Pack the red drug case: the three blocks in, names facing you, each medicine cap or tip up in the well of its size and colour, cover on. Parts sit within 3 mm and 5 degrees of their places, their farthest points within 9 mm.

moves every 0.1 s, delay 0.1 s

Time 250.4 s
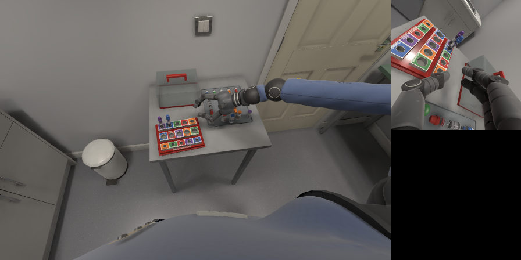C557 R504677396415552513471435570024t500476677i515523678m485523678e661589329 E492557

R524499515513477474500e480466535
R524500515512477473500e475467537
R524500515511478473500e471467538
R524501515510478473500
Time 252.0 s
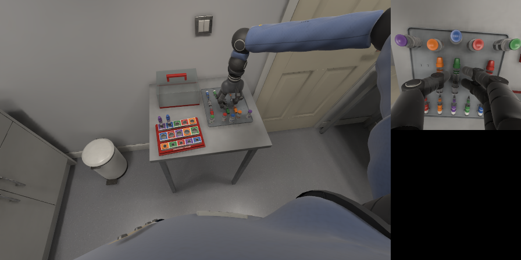C558 R543692417500600500401500485024t500476677i515523678m485523678e627561366 E492557

hold
hold
R499499499
R498501499
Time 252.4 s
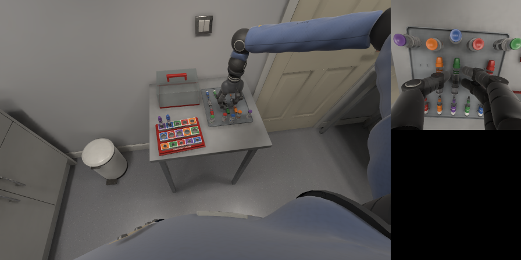C558 R543692417500600500401500486024t500476677i515523678m485523678e627561366 E492557

R497503499
R498504499
R499505499
R500505498
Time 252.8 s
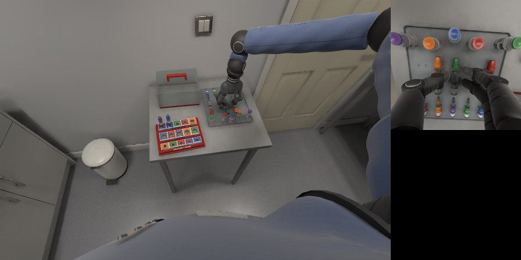C558 R543694417500600500401500486024t500476677i515523678m485523678e626562366 E492557

R500505498m500499500
R500504499t500503499i500498499m500497499
R499504499t500502500i500498500m500498500
R499504499t500503499m500498499
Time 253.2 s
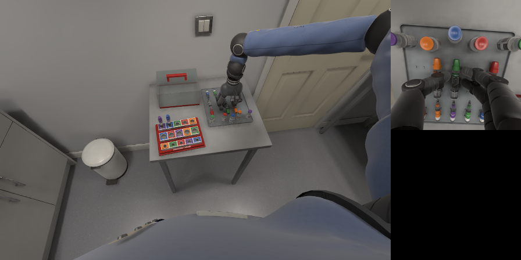C558 R543696417500600500401500486023t500476676i515522678m485522678e626564366 E492557

R499504499t500503499i500498500m500498499
Rt500501500i500499500m500499500
Rt500502500i500498500m500498500
hold
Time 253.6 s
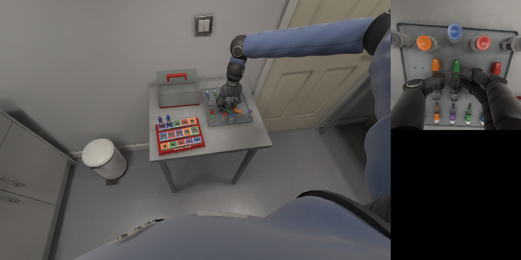C558 R543698417500600500401500486018t500479676i515520678m485519678e626565366 E492557

Rt500503499
Ri500498499m500498499
hold
hold
Rm500498500
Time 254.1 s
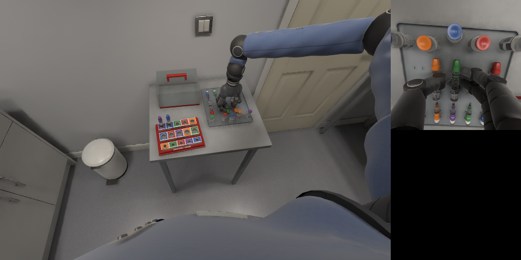C558 R543698417500600500401500486016t500480676i515519677m485519677e626565366 E492557

hold
hold
hold
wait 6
R499495499
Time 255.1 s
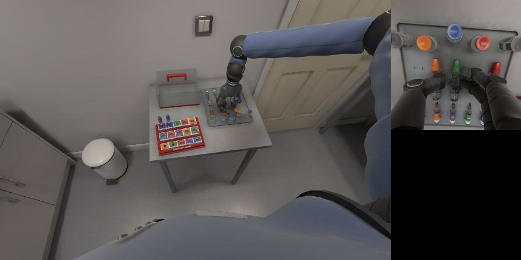C558 R543698417500600500401500486016t500480676i515519677m485519678e626565366 E492557

R498489498
R494476496501503501500e505490498
R488466493503507504500e512487494
R482468488505515509500e524495485
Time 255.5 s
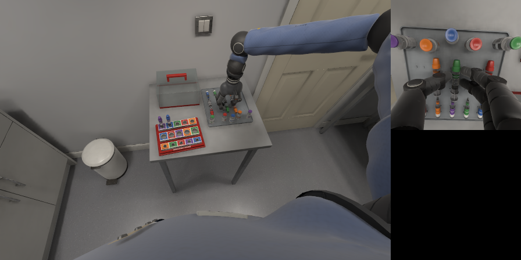C558 R542694417499600501401499487017t500480676i515519677m485519678e627563365 E492557

R478478484507523513500e532506478
R477484484507527517500e537513472
R477488485506528520500e538518468
R478490486505528521500e538519466
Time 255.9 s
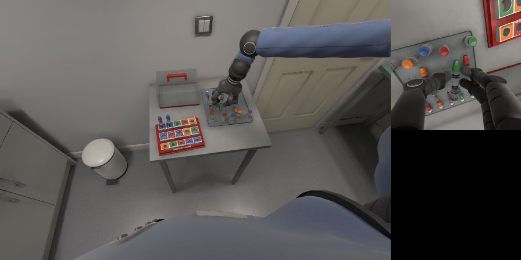C558 R533684412484598512403482516017t500480676i515519677m485519678e639563358 E492557

R478491486504528522500
R478492486502527524500
R478493485501525525500
R478493485500524526500
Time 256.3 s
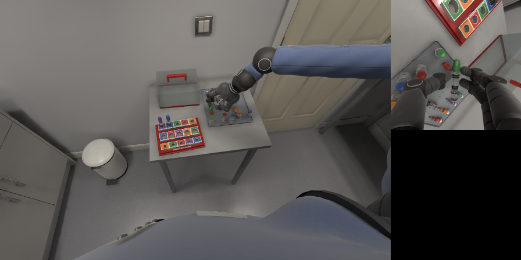C557 R523680407461587530431451553017t500480676i515519677m485519678e652571345 E492557

R478493486499524527500e524524466
R478494486497522529500e519524468
R477494486496520530500
R478494486495519530500
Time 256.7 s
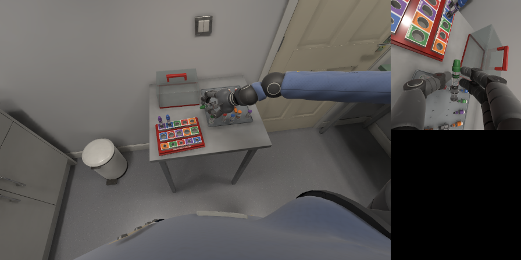C557 R513677401443570543475435572016t500480676i515519677m485519678e661581333 E492557

R477495486494518531500
R477496487493516532500
R477497486492514532500e498535482
R478496486492512533500e494537484
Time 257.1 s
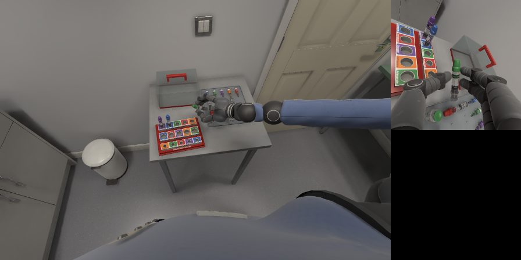C557 R503674396429547553522443579016t500480676i515519677m485519678e664594323 E492557

R477497486491511533500e489541486
R477498486491509533500e485544487
R474498485491507533500e480547488
R470500484491504531500e475548490
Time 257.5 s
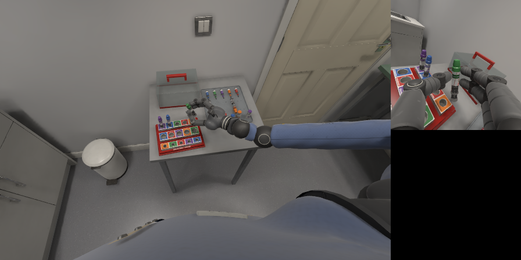C557 R493672391422520559553473580016t500480676i515519677m485519678e659610318 E492557

R467501483492502526500e472546493
R468505487496502516500e473538497
R473509492499501507500e477527501
R483509497
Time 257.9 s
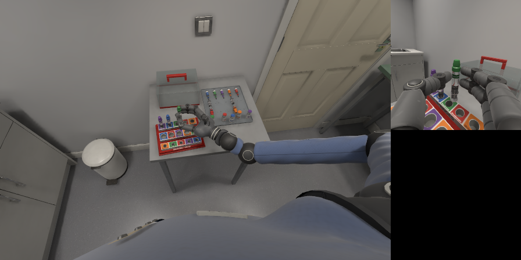C557 R481673386420501560560499580016t500480676i515519677m485519678e649628316 E492557

R492507499
R497505499i500499500m500497499
R499504499
R499504499
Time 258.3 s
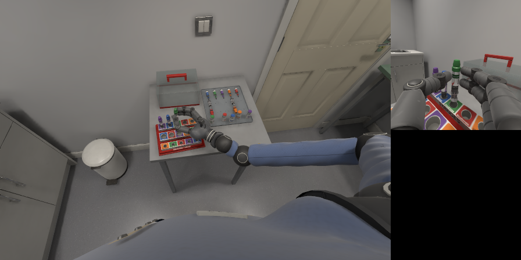C557 R478677386420500560560499580017t500480676i515519678m485519678e644633316 E492557

R499503499
R499501499
R499500499
hold
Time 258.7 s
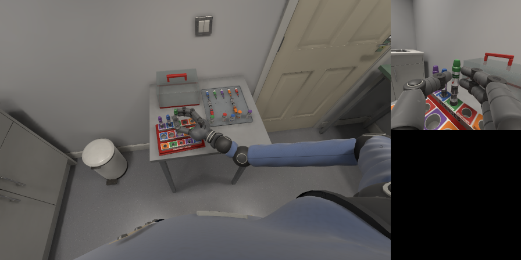C557 R478678386420500560560499580017t500480676i515520678m485519678e644633316 E492557

hold
R500499499
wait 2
R499501499
R499503499501500499500
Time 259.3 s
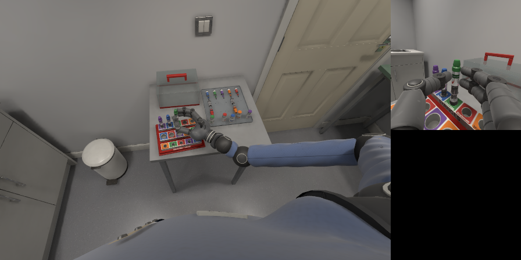C557 R478678386420500560560499580017t500480676i515520678m485519678e644633316 E492557

R499504499
R499504499
R499504499
R499503499
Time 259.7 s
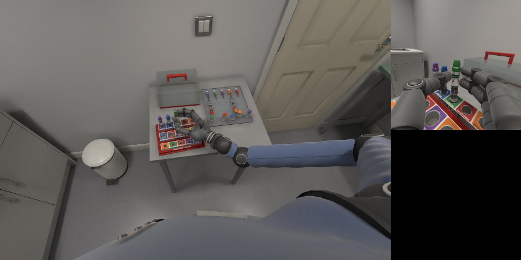C557 R478680386420501560560498580017t500480676i515520678m485519678e643634316 E492557

R499503499
R499504499
R499504499
R499504499
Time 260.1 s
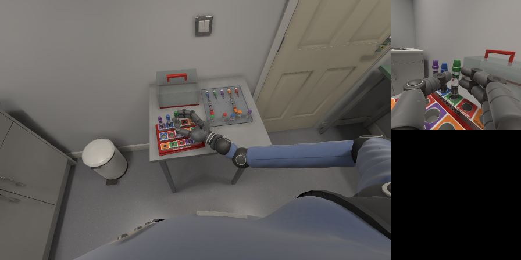C557 R478682386420501560560498580017t500480676i515520678m485519678e643635315 E492557

R499504498
R499503498
R499503499
R499503499e498501502
